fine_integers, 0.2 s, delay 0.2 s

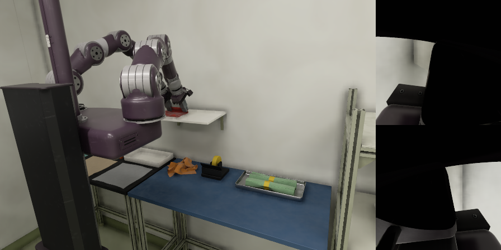R 656 38 1189, 50 0 -87, 87 0 50, 4. L 657 143 1187, 49 0 -87, -87 -1 -49, 4. Base. Camera -502 -695 1480, 82 51 -27, 51 -86 -6
65627,3771,118906,19317,19241,5221,371,65654,14304,118738,-19395,19248,-5087,373,0,0,0

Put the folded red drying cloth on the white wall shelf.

65828,3713,118559,19290,19233,5247,0,65747,14277,118329,-19373,19209,-5189,558,0,-5,-1
